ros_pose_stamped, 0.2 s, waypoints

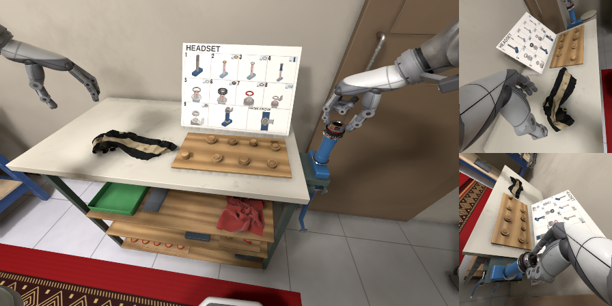R 544 -237 149, 10 0 -100, 49 87 5, 22, tips 14 23 135, 17 75 136, 7 47 80, -11 43 71. L 554 481 177, 0 0 -100, -64 77 0, 81, tips 11 -2 134, 25 -100 136, 7 -100 135, -11 -100 131. Base. Head 5 42. Camera 137 8 391, 74 7 -67, 9 -100 0
right_pose: {position: {x: 0.5437, y: -0.2373, z: 0.1492}, orientation: {x: 0.254, y: 0.966, z: 0.013, w: 0.047}}
right_gripper: {position: 0.0219}
right_thumb: {thumb_x: 0.0140, thumb_y: 0.0229, thumb_z: 0.1346}
right_index: {index_x: 0.0165, index_y: 0.0754, index_z: 0.1358}
right_middle: {middle_x: 0.0070, middle_y: 0.0466, middle_z: 0.0804}
right_ring: {ring_x: -0.0107, ring_y: 0.0432, ring_z: 0.0712}
left_pose: {position: {x: 0.5544, y: 0.4811, z: 0.1768}, orientation: {x: -0.341, y: 0.940, z: 0.001, w: 0.001}}
left_gripper: {position: 0.0814}
left_thumb: {thumb_x: 0.0107, thumb_y: -0.0025, thumb_z: 0.1336}
left_index: {index_x: 0.0249, index_y: -0.1000, index_z: 0.1356}
left_middle: {middle_x: 0.0068, middle_y: -0.1001, middle_z: 0.1354}
left_ring: {ring_x: -0.0115, ring_y: -0.1004, ring_z: 0.1312}
base: {forward: 0.0000, left: 0.0000, turn_left: 0.000}
head: {pan: 0.088, tilt: 0.732}

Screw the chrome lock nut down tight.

right_pose: {position: {x: 0.5438, y: -0.2376, z: 0.1489}, orientation: {x: 0.311, y: 0.949, z: 0.010, w: 0.048}}
right_gripper: {position: 0.0183}
right_thumb: {thumb_x: 0.0144, thumb_y: 0.0247, thumb_z: 0.1345}
right_index: {index_x: 0.0165, index_y: 0.0716, index_z: 0.1353}
right_middle: {middle_x: 0.0069, middle_y: 0.0467, middle_z: 0.0806}
right_ring: {ring_x: -0.0107, ring_y: 0.0432, ring_z: 0.0714}
left_pose: {position: {x: 0.5547, y: 0.4818, z: 0.1764}, orientation: {x: -0.335, y: 0.942, z: 0.002, w: 0.001}}
left_gripper: {position: 0.0803}
left_thumb: {thumb_x: 0.0108, thumb_y: -0.0015, thumb_z: 0.1337}
left_index: {index_x: 0.0247, index_y: -0.0998, index_z: 0.1352}
left_middle: {middle_x: 0.0068, middle_y: -0.1003, middle_z: 0.1354}
left_ring: {ring_x: -0.0115, ring_y: -0.1005, ring_z: 0.1312}
base: {forward: 0.0002, left: 0.0002, turn_left: 0.000}
head: {pan: 0.096, tilt: 0.723}
